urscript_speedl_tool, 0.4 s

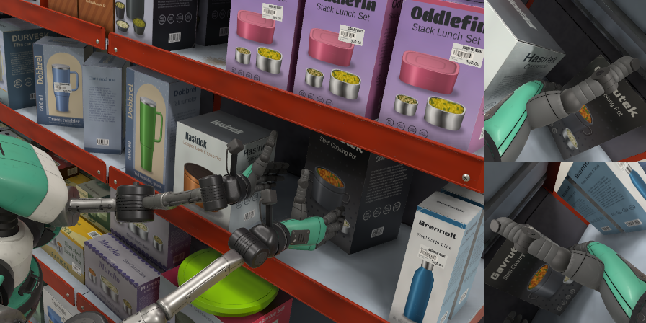R 207 571 1057, 19 2 98, 98 4 -19, 76, tips 123 19 41, 23 111 122, 4 108 126, -12 104 122, -29 103 103. L 166 549 1139, 98 15 16, 17 -4 -98, 81, tips 123 -19 41, 22 -112 121, 4 -116 123, -13 -113 119, -29 -104 102. Camera 1832, 4 41 91, 100 -10 0

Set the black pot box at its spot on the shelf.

speedl(in_tool([-0.057, 0.077, 0.117, -0.29, 0.03, -0.03]), a=5) # right
rq_move(55) # right
set_thumb([0.000, 0.000, 0.000]) # right
set_index([0.000, 0.000, 0.000]) # right
set_middle([0.000, 0.000, 0.000]) # right
set_ring([0.000, 0.000, 0.000]) # right
set_little([0.000, 0.000, 0.000]) # right
speedl(in_tool([-0.019, -0.103, 0.105, 0.14, 0.06, -0.07]), a=5) # left
rq_move(40) # left
set_thumb([0.000, 0.000, 0.000]) # left
set_index([0.000, 0.000, 0.000]) # left
set_middle([0.000, 0.000, 0.000]) # left
set_ring([0.000, 0.000, 0.000]) # left
set_little([0.000, 0.000, 0.000]) # left
